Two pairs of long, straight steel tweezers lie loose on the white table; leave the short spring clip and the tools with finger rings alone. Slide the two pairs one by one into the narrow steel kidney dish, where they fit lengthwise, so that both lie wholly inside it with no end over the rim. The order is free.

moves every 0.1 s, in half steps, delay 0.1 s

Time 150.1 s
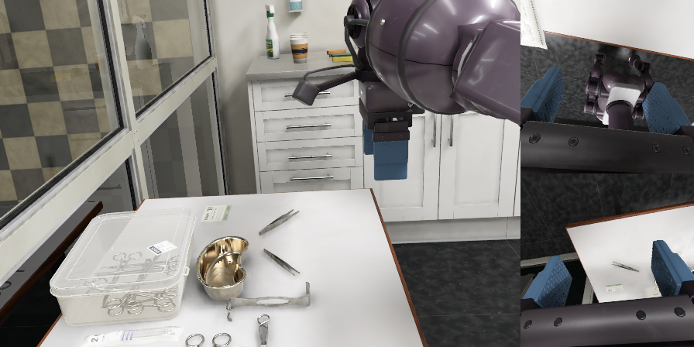C519 R578553524500600500494500400094e590548600 L538557414499600500507500600094e562526333

hold
R499500499
R493500496499502499500
R481502490494506497500
R467504482490512496500
R453506474489516494500
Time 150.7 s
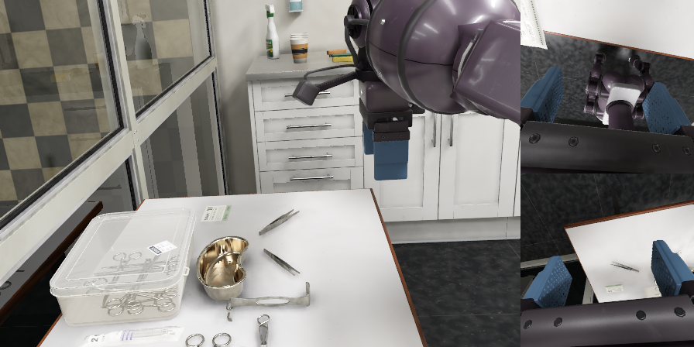C519 R576553523501600498492498400094e589549599 L538557414499600500507500600094e562526333

R440508464486520492500e460518478
R427514457484524490500e456520474
R417522450484528490500e450522468
R409532442486530489500e443524458
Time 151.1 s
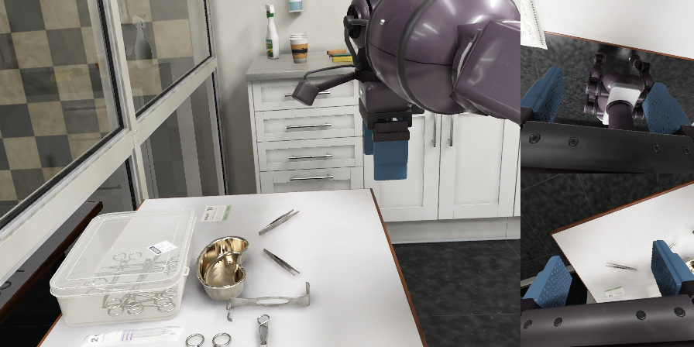C519 R563556515507599487475489404094e578554593 L538557414499600500507501600094e562526333

R401542432489534489500e439526451
R400550428493536487500e437526444
R400562422497538489500e437524439
R398576418501538490500e438522434
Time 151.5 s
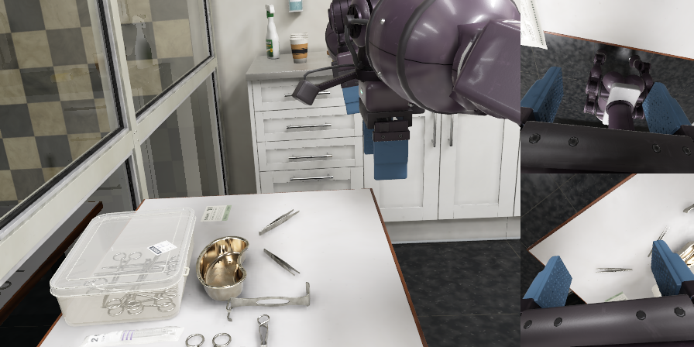C519 R543564502512597479452486413094e565559582 L538557414499600500507501600094e562526333

R403584416506538491500e440520430
R411590419508536494500e442516427
R421594423513534498500e448514427
R428596430516532501500e454510427
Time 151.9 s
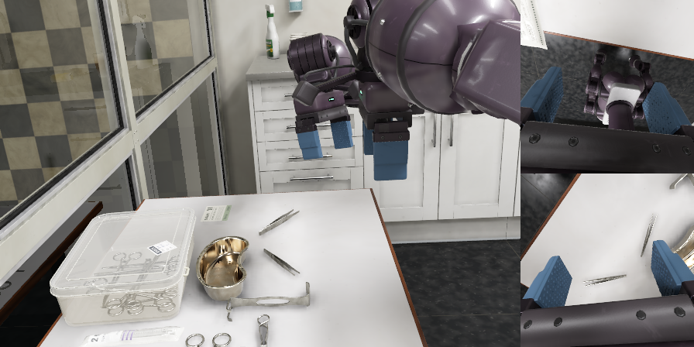C519 R525582485512597480431494428094e554562567 L538557414499600500507501600094e562526333

R435590437517530505500e459506430
R446584447517526508500e467504434
R454576455516520510500e471504441
R461566465516516510500e478502448
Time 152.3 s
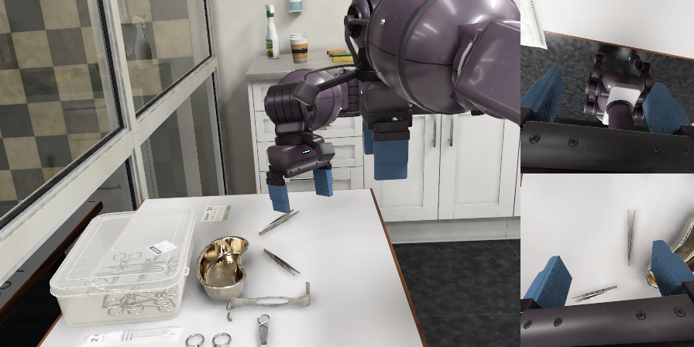C519 R512600473507599491419500442094e546564554 L538557414499600500507501600094e562526333

R467554474513514510500e482500458
R476540482509510508500e487498468
R486526489506506506500
R491514494504504504500
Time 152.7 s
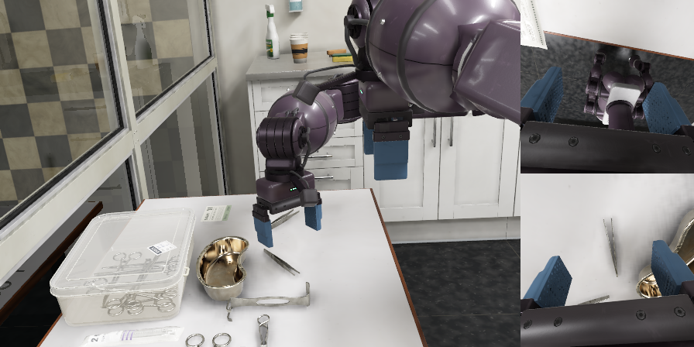C519 R507609468502600498414500448094e544564548 L538557414499600500507500600094e562526333

hold
hold
R500500500
hold
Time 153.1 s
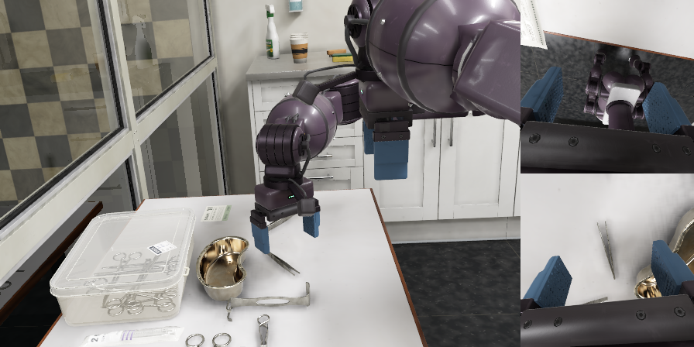C519 R506611468500600500413500450094e543564546 L538557414499600500507500600094e562526333

R500500500500500500460
R500500500500500500460
R500500500500500500460
hold
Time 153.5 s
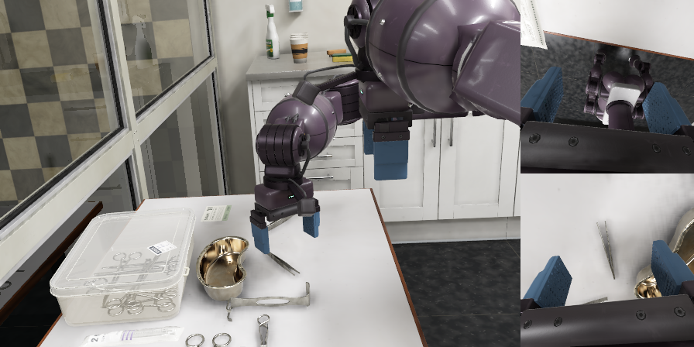C519 R506611468500600500413500450092e543564546 L538557414499600500507500600094e562526333

R500500500500500500460
R500500500500500500466
hold
hold
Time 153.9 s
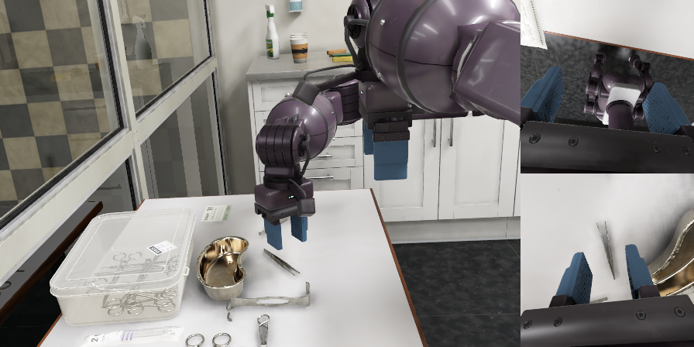C519 R506611468500600500413500450036e543564546 L538557414499600500507500600094e562526333

hold
R493510516
R486522534499500499495
R481536546
R482544538500500500495
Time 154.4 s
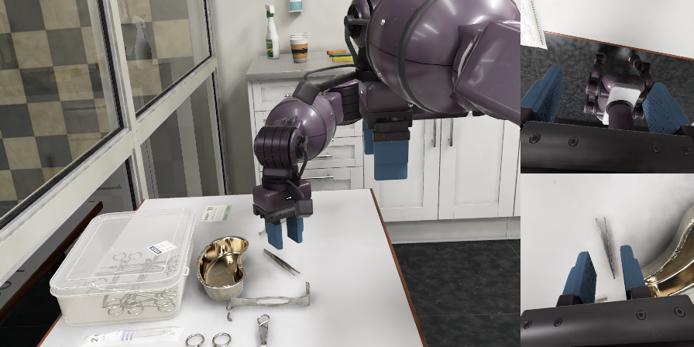C519 R504614472500600500413500450031e545566550 L538557414499600500507500600094e562526333

R488546524
R493544513
R499536504
R500528500
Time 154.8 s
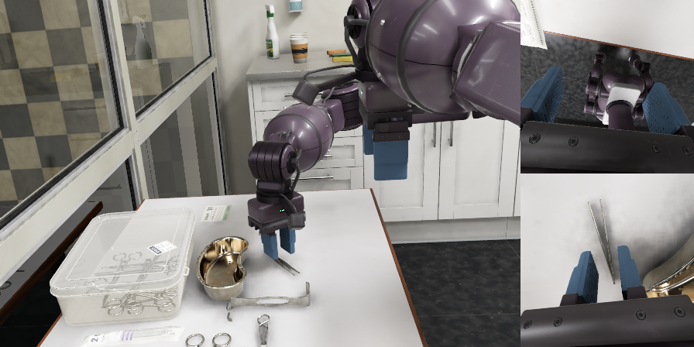C519 R502622476500600500413500450026e546569551 L538557414499600500507500600094e562526333

R500516500
R500508500500500500497
hold
R500500500500500500474
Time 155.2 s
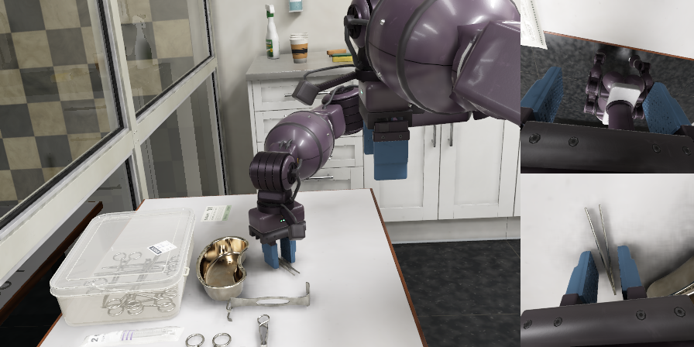C519 R502626477500600500413500450026e546571551 L538557414499600500507500600094e562526333

hold
hold
hold
hold
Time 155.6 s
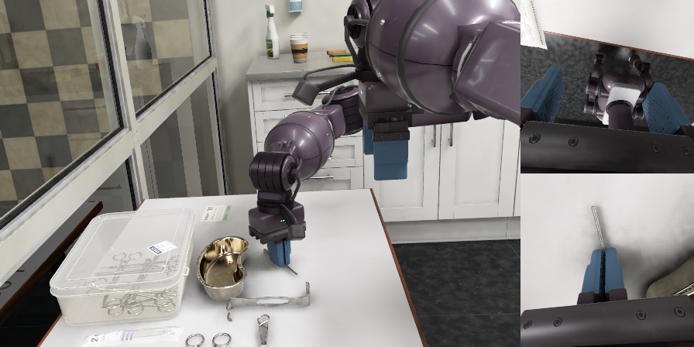C519 R502626477500600500413500450002e546571551 L538557414499600500507500600094e562526333

hold
R500476500
R499448499500502500500
R486416495500514500500
R472408489501530499500
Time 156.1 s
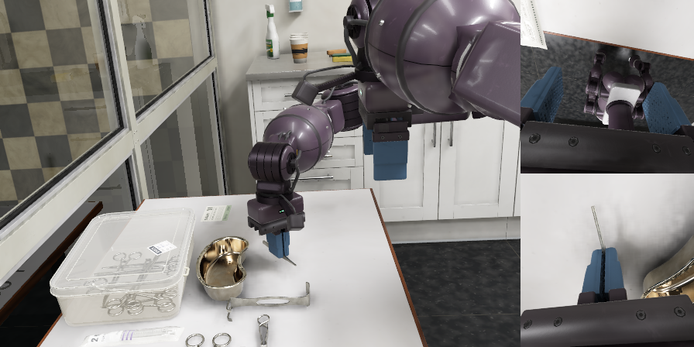C519 R502620476500600500413500451002e546569552 L538557414499600500507500600094e562527333

R442432480501544499500
R418468473500550500500
R411496472500548500500
R416504474500540500500
